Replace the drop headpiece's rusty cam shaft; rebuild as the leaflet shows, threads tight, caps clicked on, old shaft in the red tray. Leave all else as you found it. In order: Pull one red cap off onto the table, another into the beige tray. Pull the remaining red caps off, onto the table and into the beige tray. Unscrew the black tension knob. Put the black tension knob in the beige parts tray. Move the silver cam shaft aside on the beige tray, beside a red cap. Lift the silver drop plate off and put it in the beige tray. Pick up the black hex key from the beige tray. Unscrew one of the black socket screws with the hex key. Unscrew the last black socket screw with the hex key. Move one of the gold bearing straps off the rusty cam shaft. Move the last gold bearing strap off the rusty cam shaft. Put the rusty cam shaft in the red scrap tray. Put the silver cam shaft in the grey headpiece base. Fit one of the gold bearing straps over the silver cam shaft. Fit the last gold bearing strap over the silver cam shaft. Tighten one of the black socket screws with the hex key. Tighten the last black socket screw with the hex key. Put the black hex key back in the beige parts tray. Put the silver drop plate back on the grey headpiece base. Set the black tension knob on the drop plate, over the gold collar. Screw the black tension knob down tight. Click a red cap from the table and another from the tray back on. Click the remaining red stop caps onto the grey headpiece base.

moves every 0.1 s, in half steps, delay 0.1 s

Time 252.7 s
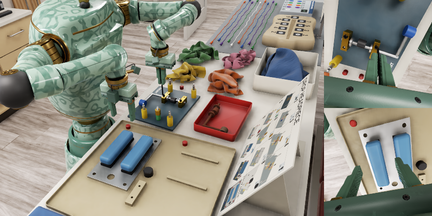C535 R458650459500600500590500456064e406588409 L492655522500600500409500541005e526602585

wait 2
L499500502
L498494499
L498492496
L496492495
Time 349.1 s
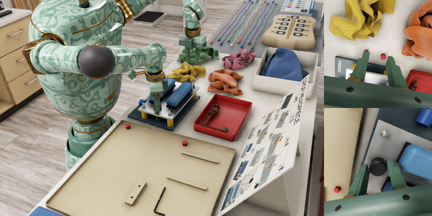C535 R486665493500600500493500600036e451584434 L527652559500600500586500450034e514578628

hold
hold
hold
R500500500500514500500
R500500500500554500500
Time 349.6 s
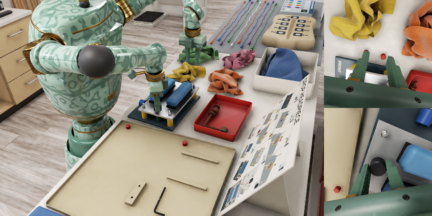C535 R486665493500600500494500600030e451584434 L527652559500600500586500450034e514578628

R498500499500590500500
R498500499500604500500
R498500499500608500500
R498500499500608500500
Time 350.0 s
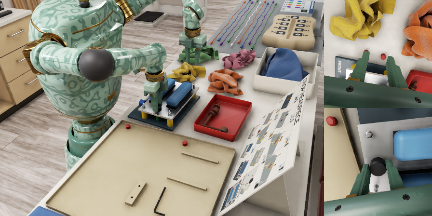C535 R486665493500600500555500584030e451588433 L527652559500600500586500450034e514578628

R498500499500608500500
R498500499500608500500
R498500499500608500500
R498500499500608500500
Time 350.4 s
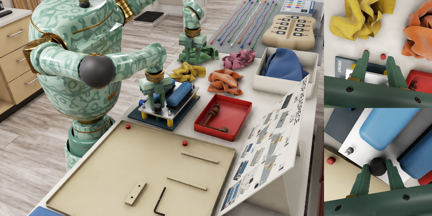C535 R486665493500600500598500519030e451592432 L527652559500600500586500450034e514578628

R498500499501608498500
R498500499501606498500e497532493
R498500499501606498500
R498500499500608500500
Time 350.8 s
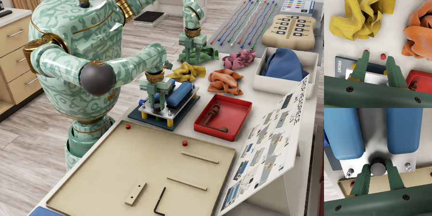C535 R486665493500600500582500443030e451598430 L527652559500600500586500450034e514578628

R498500499500608500500
R498500499500608500500
R498500499500608500500
R498500499500608500500
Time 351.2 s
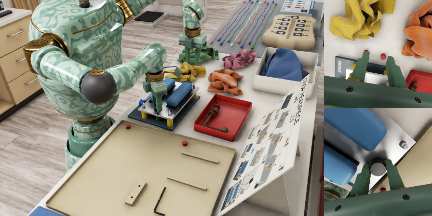C535 R486665493500600500517500401030e450604430 L527652559500600500586500450034e514578628

R498500499500600500500
R498500499500576500500
R498500499500556500500
R498500499501546498500
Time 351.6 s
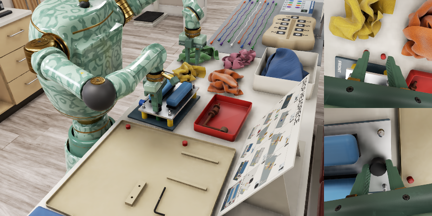C535 R486665493500600500454500411030e450609430 L527652559500600500586500450034e514578628

R498500499501544498500
R498500499500544500500
R498500499500544500500
R498500499500544500500
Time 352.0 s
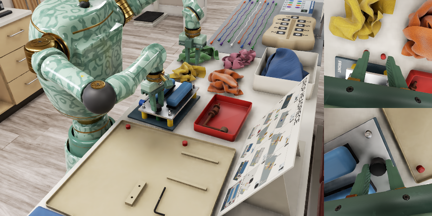C535 R486665493500600500428500431030e450611430 L527652559500600500586500450034e514578628

R498500499500544500500
R498500499500544500500
R498500499501542498500
R498500499501530498500
